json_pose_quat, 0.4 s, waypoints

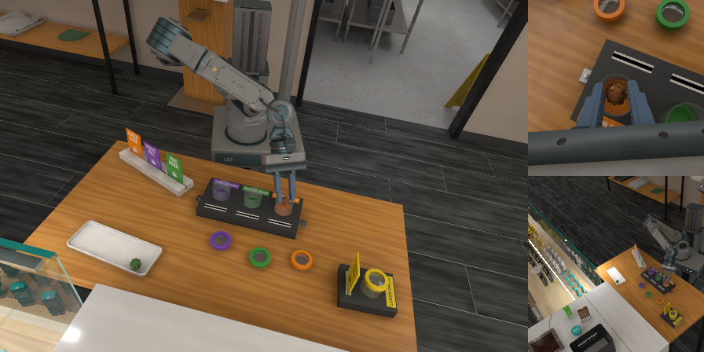R 515 91 77, 57 12 -81, 20 -98 0, 25. Camera 1151 -70 748, -72 11 -68, 5 99 10
{"arm": {"position": [0.515, 0.091, 0.077], "rotation": [0.032, -0.947, -0.094, -0.306], "gripper": 0.025}}

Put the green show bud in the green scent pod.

{"arm": {"gripper": 0.037}}
